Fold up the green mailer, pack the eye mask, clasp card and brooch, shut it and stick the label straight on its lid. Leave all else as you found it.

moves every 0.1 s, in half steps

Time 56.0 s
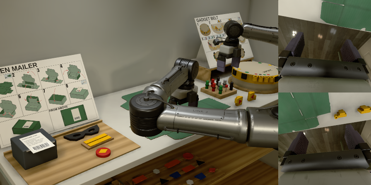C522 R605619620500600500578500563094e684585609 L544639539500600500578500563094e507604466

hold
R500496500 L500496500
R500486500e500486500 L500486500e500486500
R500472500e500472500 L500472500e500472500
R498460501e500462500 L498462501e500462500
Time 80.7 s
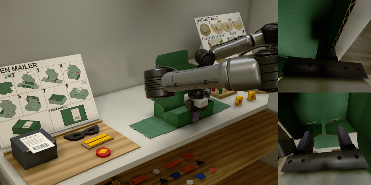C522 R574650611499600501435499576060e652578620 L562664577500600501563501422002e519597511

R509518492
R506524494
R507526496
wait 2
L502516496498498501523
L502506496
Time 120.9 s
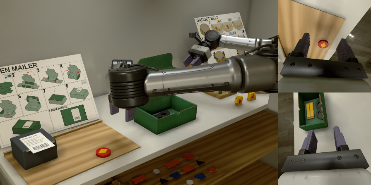C522 R560618628436556447438503578044e664593619 L485639528500600500574500432070e495577450

L438532404500494500500
L436548412498492501500
L438554425498494501500e508506458
L463536455e504500479
L488512486500498500500
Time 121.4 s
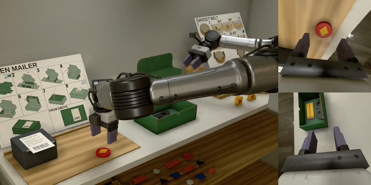C522 R560618628436556447438503578044e664593619 L471650509500600500576500436070e497578436

hold
L501500502
L500506500
L498536501
L497566502
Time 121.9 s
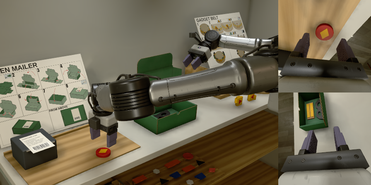C522 R560618628436556447438503578044e664593619 L471653509500600500577500436070e497579437

L498566501500502500500
L500546500
L499526498
L499514498
L500506500
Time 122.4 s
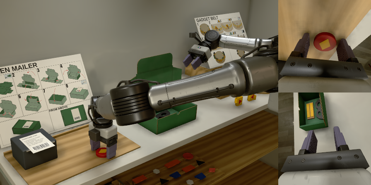C522 R560618628436556447438503578044e664593619 L471665509500600500576500435070e497584440

hold
L500500500500500500460
L500500500500500500460
L500500500500500500460
hold
L500500500500500500460
L500500500500500500460
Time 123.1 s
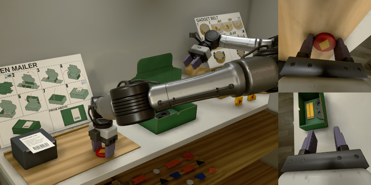C522 R560618628436556447438503578044e664593619 L471665509500600500576500435054e497584440

L500500500500500500490
L500500500500500500490
L500498500500500500490
L500494500
L500484500
L500462500
